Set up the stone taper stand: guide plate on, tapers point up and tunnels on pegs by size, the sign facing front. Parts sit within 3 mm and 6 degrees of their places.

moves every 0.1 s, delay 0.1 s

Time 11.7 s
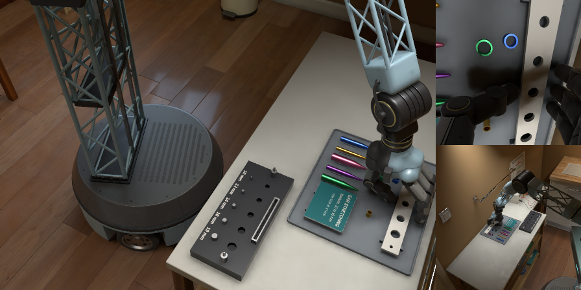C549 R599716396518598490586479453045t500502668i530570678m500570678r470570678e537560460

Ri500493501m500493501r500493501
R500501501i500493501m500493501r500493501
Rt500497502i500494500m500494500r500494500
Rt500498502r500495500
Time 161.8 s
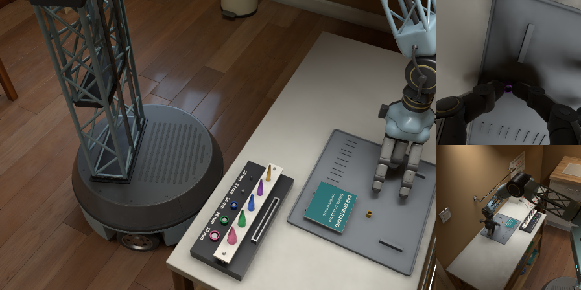C549 R607712425501600499471500404009t500482675i530611668m500515678r470613667e545557472

R500489500r500494504
R499493501
R500497500i500496502r500498501
hold
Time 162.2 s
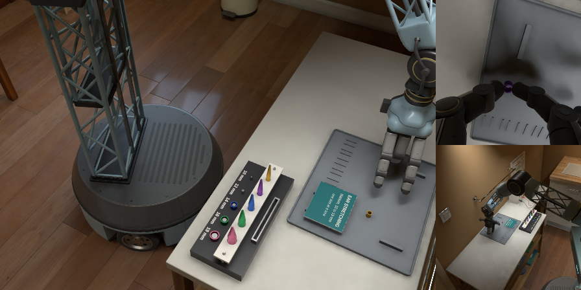C549 R607708425501600499471500404009t500482675i530610668m500515678r470608670e544554473

Rr500499500
R499499500
R497496502499500499500
R493491504498500498500
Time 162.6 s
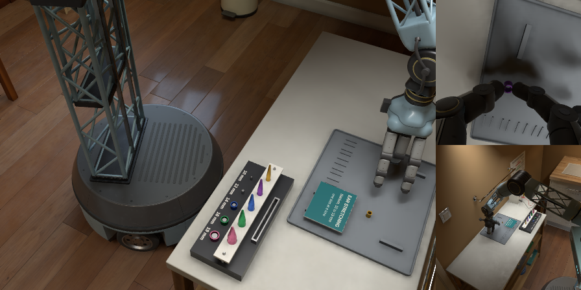C549 R607708425501600499471500404009t500482675i530606670m500515678r470606670e544553473

R485485506497501496500
R476481506496501494500
R465479504494503494500
R455479501493505494500
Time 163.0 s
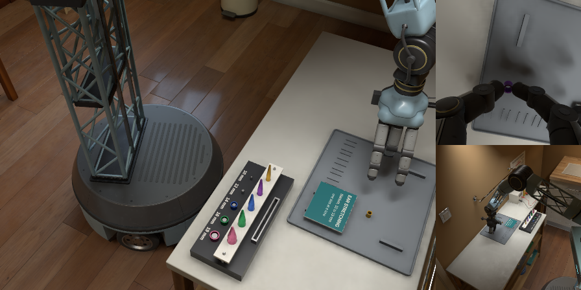C549 R601703427507600495470497405009t500482675i530606670m500515678r470606670e541542474

R447478499493506493500
R440476496493507492500
R436475496493507491500
R436476496493507491500
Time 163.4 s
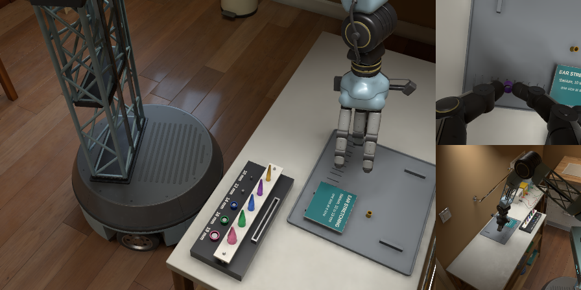C549 R580694426516597484462491408009t500482675i530606671m500515678r470606670e530524474

R436478493495507493500
R436482488497508495500
R438488481502509498500
R440494475506509502500
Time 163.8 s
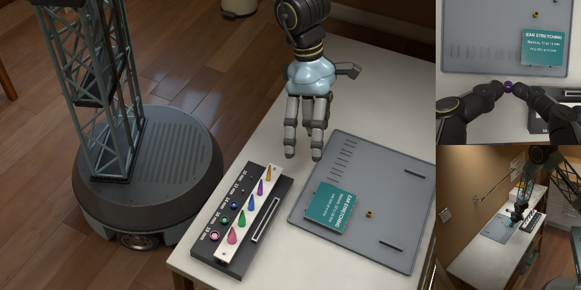C549 R553684423525593474451488414009t500482675i530606671m500515678r470606670e511510465

R442501467510510506500
R446507463513510509500
R452511463514509510500e478514474
R459513466513508510500
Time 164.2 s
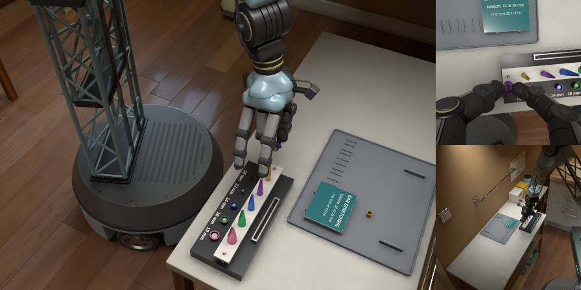C549 R529684411515597482440495420009t500482675i530606671m500515678r470606670e494508454

R467519473510506509500
R477526481507505507500
R487531490504503504500
R494530495502501502500
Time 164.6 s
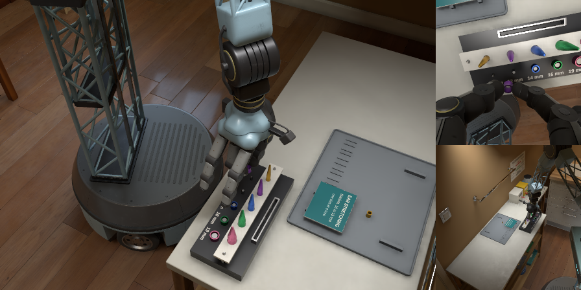C549 R514692399503600497433499426009t500482675i530606671m500515678r470606670e491517444

R498524499
R500516500
R501508501
hold
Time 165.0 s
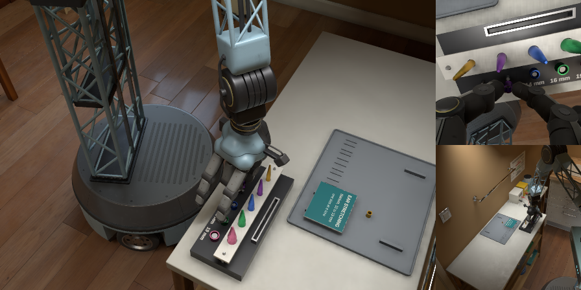C549 R513702398501600499432500427009t500482675i530606671m500515678r470606670e493526439

R500500500
hold
hold
R500501500
R500503500
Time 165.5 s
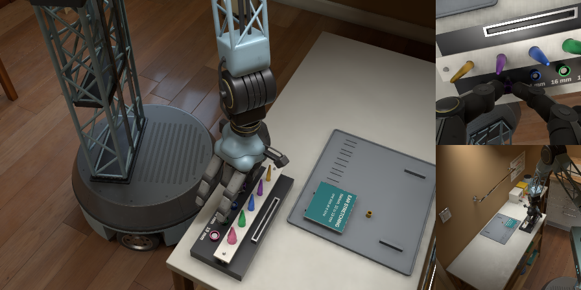C549 R513703398501600498432499427009t500482675i530606671m500515678r470606670e493527439

R500505500
R500505500
R501505500501500500500
R501505500
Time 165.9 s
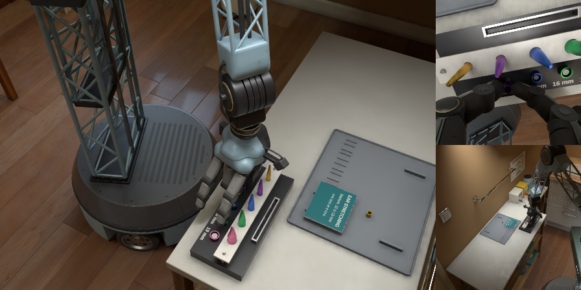C549 R513705398501600498432500427009t500482675i530606671m500515678r470606670e494528438

R500505500
R499505500
R500505500
R500505500
